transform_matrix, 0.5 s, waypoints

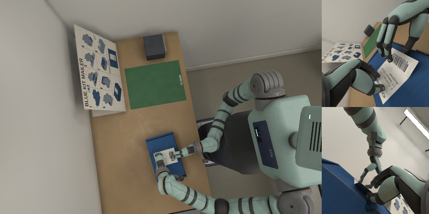R 447 -3 97, 81 7 -59, 59 -3 81, 21, tips 12 20 104, 18 53 105, 3 54 105. L 523 6 88, 11 1 -99, -11 99 0, 20, tips 13 -23 105, 18 -55 105, 4 -56 106. Base. Camera 516 -93 1209, -5 -15 -99, -98 18 2
right matrix: -0.034 0.588 0.808 0.447 0.997 -0.032 0.065 -0.003 0.064 0.808 -0.585 0.097; gripper: 0.021; thumb: 0.012 0.020 0.104; index: 0.018 0.053 0.105; middle: 0.003 0.054 0.105
left matrix: -0.988 -0.112 0.111 0.523 -0.111 0.994 0.011 0.006 -0.111 -0.001 -0.994 0.088; gripper: 0.020; thumb: 0.013 -0.023 0.105; index: 0.018 -0.055 0.105; middle: 0.004 -0.056 0.106
base: 0.000 0.000 0.000

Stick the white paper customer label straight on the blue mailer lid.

right matrix: -0.034 0.588 0.808 0.443 0.997 -0.033 0.066 -0.003 0.066 0.808 -0.585 0.100; gripper: 0.018; thumb: 0.015 0.024 0.104
left matrix: -0.988 -0.111 0.109 0.523 -0.110 0.994 0.012 0.006 -0.110 -0.001 -0.994 0.083; thumb: 0.013 -0.024 0.105; index: 0.018 -0.059 0.106; middle: 0.003 -0.056 0.105
